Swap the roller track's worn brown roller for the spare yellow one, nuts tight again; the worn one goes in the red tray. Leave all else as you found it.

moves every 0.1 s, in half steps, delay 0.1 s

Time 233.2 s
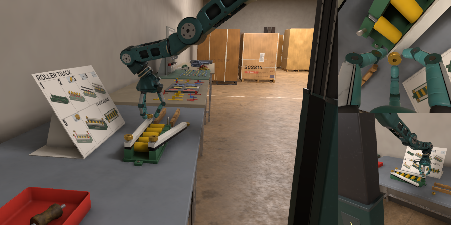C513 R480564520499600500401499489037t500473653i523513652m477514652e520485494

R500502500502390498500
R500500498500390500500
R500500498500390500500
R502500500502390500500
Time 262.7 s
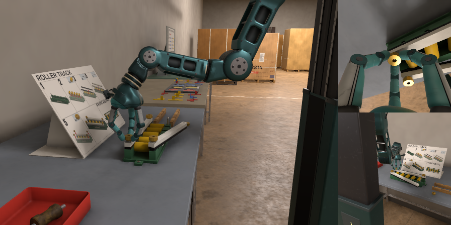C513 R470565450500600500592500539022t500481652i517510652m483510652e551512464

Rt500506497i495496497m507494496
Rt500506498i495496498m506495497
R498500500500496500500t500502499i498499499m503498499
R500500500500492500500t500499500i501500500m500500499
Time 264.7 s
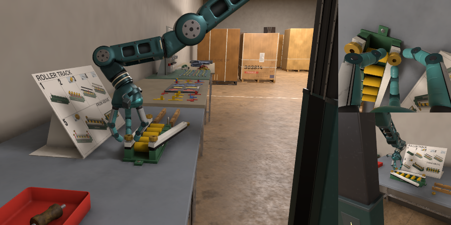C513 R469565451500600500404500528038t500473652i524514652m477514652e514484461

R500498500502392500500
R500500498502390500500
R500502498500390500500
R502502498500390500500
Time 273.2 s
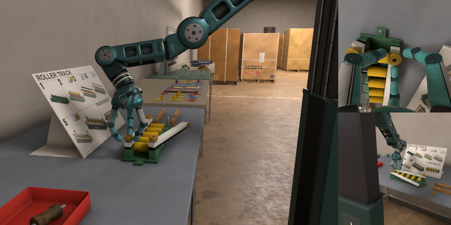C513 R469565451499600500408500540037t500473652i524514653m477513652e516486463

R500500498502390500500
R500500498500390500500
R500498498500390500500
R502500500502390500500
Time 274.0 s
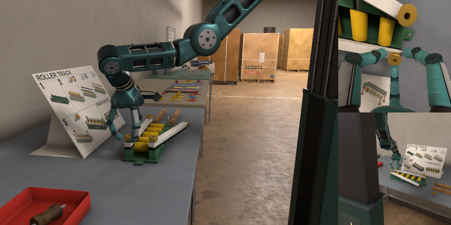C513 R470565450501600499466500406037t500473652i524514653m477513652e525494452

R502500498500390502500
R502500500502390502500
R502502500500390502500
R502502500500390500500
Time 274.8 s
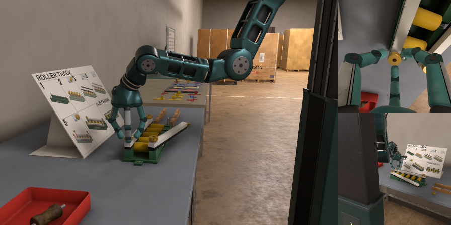C513 R470565450501600501596499472037t500473652i524514653m477513652e550511460

R500500500
hold
R500500500500500500500
hold
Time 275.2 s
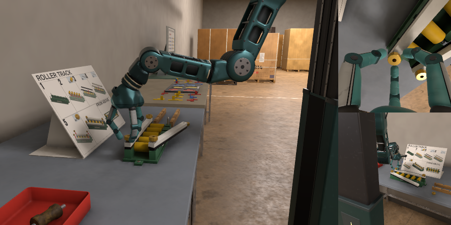C513 R470564450500600500600500494037t500473652i524514653m477513652e552512462

hold
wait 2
R500502500
hold
hold
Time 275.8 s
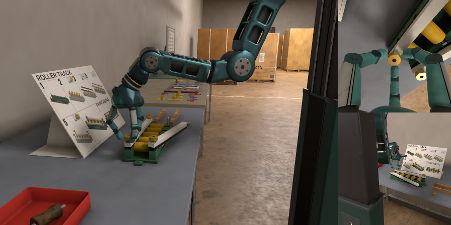C513 R470565450500600500600500494037t500473652i524514653m477513652e552512462

hold
Rt500504501i496498500m503498501
Ri495497500
Rt500505500m504498500
hold
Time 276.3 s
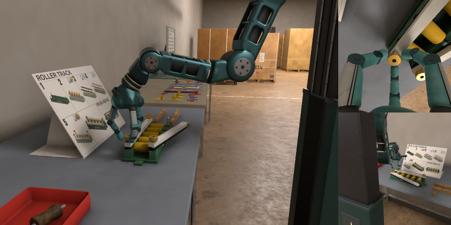C513 R470565450500600500600500494030t500477653i520512653m479512653e552512462

Rt500505498i495497498m506496498
Rt500501500i499499500m501499500
Rt500503499i496498499m504498499
Rt500508497i491495496m509495496
Rt500511495i487492493m514492493
Rt500510496i489494494m512493494
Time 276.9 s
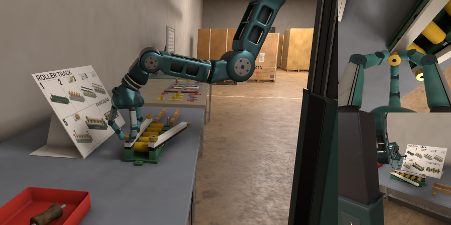C513 R470565450500600500600500494022t500480652i516509652m483510652e552512462

R500500500500516500500t500508496i490494495m510494494
R502500500500558500500t500508497i491495496m510494495
R502500500500592500500t500507497m509494495
R500500500500608500500t500509496i491495495m510494495
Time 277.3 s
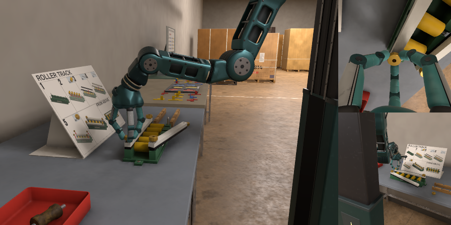C513 R470565450500600500595500467022t500480652i516509652m483510652e551512461

R500500500500612500500t500510495i489493494m512493494
R500500500500614500500t500511495i487492493m514492493
R500500500500612498500t500513494i485491492m516490491
R500500500500612498500i484491491m517490490
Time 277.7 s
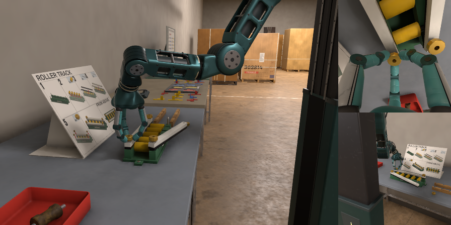C513 R470565450500600499540500408021t500481652i516509651m483510652e542506455

R500498500502612498500
R500498500502612500500t500513494m516490491
R500498500500614500500
R500498502500614500500
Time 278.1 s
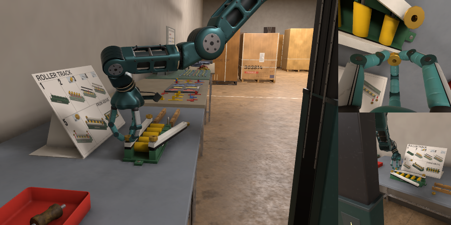C513 R470565450499600500459500409021t500481652i516509651m483510651e527495452

R502498502498612500500
R502498502500612500500
R502498502500614498500
R502498500498612498500
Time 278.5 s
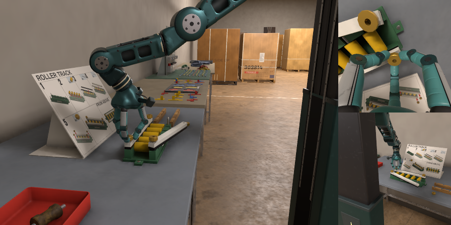C513 R469565450499600501405500470021t500481651i516509651m483510651e514482455

R502498500498612500500
R502498502500612502500
R502500500500612502500
R502500500498612500500
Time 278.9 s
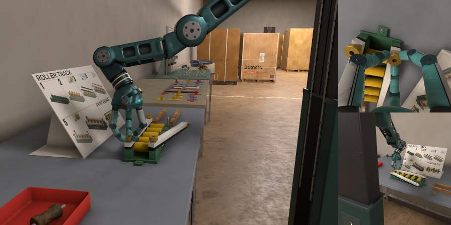C513 R469565450500600501414499550021t500481652i516509651m483510651e516486462

R502498500498612500500
R502498500500614502500
R502498500500614502500i485491491m515490491
R502498500500614502500
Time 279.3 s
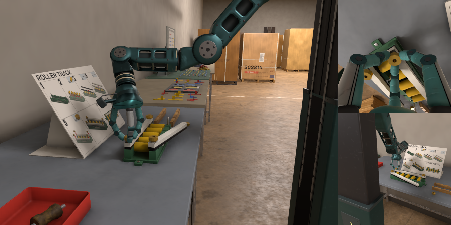C513 R470565451501600501479500598021t500481652i516509651m483510651e529500467

R502498500500614502500
R502498500502614502500m515490491
R502498500502612502500i484490491m515490491
R502498500502610504500i484490491m515490491
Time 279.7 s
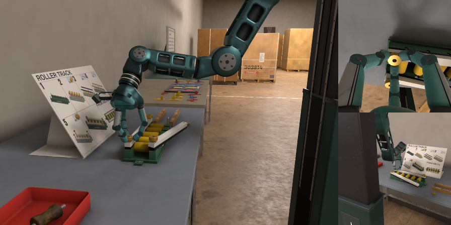C513 R470565450502600500559499581021t500481652i516509651m484509651e544509467

R500498500502600504500i484490491m515490491
R500498500502560504500i484490491m515490491
Ri484490491m515490491
Ri484490491m515490491
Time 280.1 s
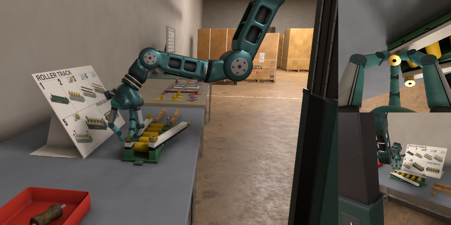C513 R470565450500600499593500536021t500481652i516509651m484509651e551512464

Ri484490491m515490491
Rt500509496i489493494m511492494
R500498500500496500500t500503499i497498499m503498499
R500498500500490500500t500499500i501500500m499500500
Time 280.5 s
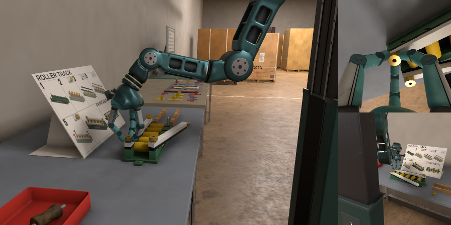C513 R470565450500600500593500537021t500481652i516509651m483510651e552512464

R500498500500482500500t500499500m499501500
R500498500500468500500t500498500i501501500m499501500
R500500500502436500500t500498500i502501500m498501500
R500500500500406500500t500496500i504503500m496502500
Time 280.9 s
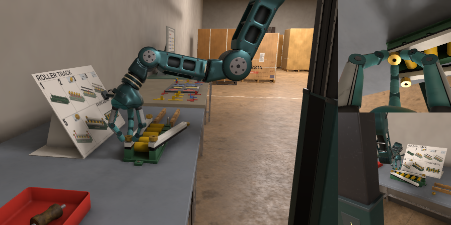C513 R470565450500600500584500554026t500478652i518511652m482511652e551512465

R500500502500392500500t500496500i505503500m496502500
R498500502500390500500t500497500m496502500
R498500500498390500500t500498500
R498500500498390498500
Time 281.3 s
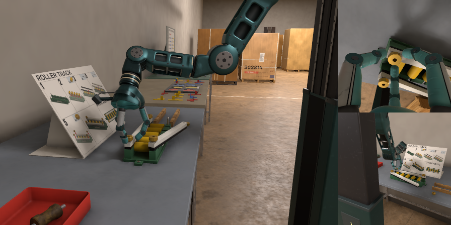C513 R470565450500600501520499598036t500474652i523513652m477513652e542507467

R498500500500390498500
R498498500500390500500
R500498500500390500500
R500498500500390500500
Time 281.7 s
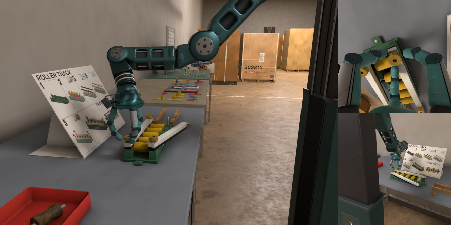C513 R470565451499600500442500582038t500473652i524514652m477514652e527497467

R500498500500392498500
R500500498502392498500
R500500498502390500500
R500498498500390500500
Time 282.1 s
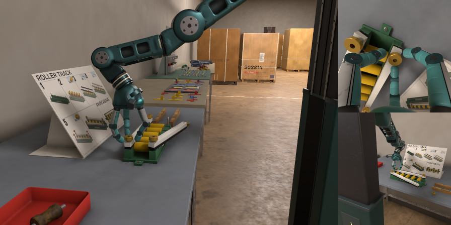C513 R470565451500600500401500515038t500473652i524514652m477514652e514483461

R500498498500390500500
R500500500500390500500
R502502500502390500500
R502500498502390502500
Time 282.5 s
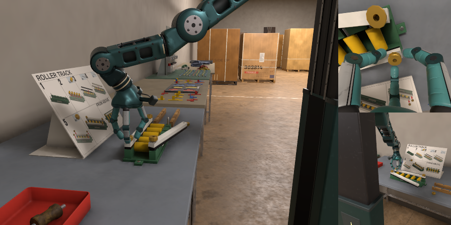C513 R470565451500600499422500438038t500473652i524514652m477514652e515483454

R502500498500390502500
R502502500500390500500
R500502500502390500500
R500502500500390502500
